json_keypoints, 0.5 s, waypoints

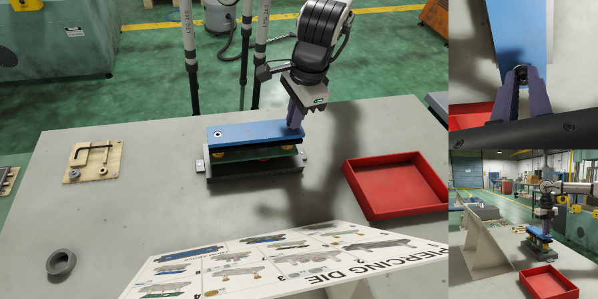R 770 56 145, -1 1 -100, -99 -13 1, 12. Base. Camera 1161 -161 568, -61 9 -78, 15 99 -1
{"arm": {"points": [770.7, 55.1, 265.1, 785.6, 58.2, 145.0, 753.5, 54.0, 145.2]}, "base": [0.0, 0.0, 0.000]}

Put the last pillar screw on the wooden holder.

{"arm": {"points": [769.7, 55.3, 265.2, 774.0, 69.4, 145.3, 764.8, 42.8, 145.1]}, "base": [-0.1, 0.0, 0.000]}
